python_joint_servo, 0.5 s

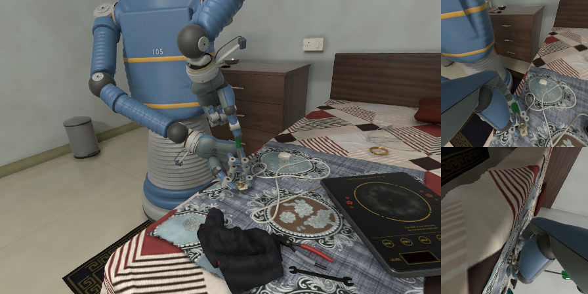R joints 53 -11 79 57 -69 -1 -133, 587 444 24, 73 56 -40, -64 76 -11, 21, tips 26 42 198, 28 105 200, 11 72 101, -19 69 90. L joints 116 33 34 91 127 77 61, 563 427 218, 12 38 -92, 91 32 26, 4, tips 26 -54 198, 29 -96 201, 11 -71 102, -19 -68 91. Torso joints 150. Camera 1341 551 518, -89 -20 -41, -19 98 -6
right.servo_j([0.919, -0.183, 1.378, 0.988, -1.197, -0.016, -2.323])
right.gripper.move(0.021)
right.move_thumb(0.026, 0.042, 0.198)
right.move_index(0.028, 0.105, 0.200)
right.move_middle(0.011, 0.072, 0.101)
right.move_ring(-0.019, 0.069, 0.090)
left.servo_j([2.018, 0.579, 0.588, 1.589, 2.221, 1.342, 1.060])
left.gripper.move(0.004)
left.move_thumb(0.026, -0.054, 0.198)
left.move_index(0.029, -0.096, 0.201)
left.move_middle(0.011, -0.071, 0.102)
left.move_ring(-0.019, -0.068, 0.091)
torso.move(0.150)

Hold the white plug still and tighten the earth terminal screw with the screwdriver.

right.servo_j([0.922, -0.183, 1.374, 0.990, -1.195, -0.015, -2.321])
right.gripper.move(0.005)
right.move_thumb(0.027, 0.050, 0.196)
right.move_index(0.029, 0.096, 0.198)
left.servo_j([2.029, 0.583, 0.573, 1.635, 2.187, 1.288, 1.111])
left.gripper.move(0.000)
left.move_thumb(0.027, -0.065, 0.195)
left.move_index(0.031, -0.083, 0.197)
